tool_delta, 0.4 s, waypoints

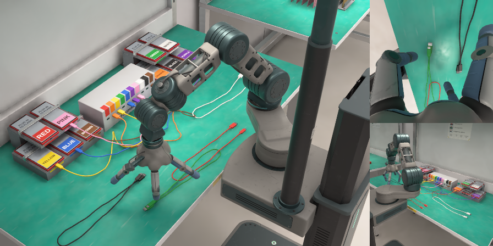R -91 1121 1058, 1 100 0, -8 0 100, 97, tips 0 -55 157, 124 0 138, 0 61 158, -124 0 138. Base. Camera 1201, 0 64 77, 100 0 0

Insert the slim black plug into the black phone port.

R503507497499499492464t500520500i500500500m500481500r500500500 B500500500
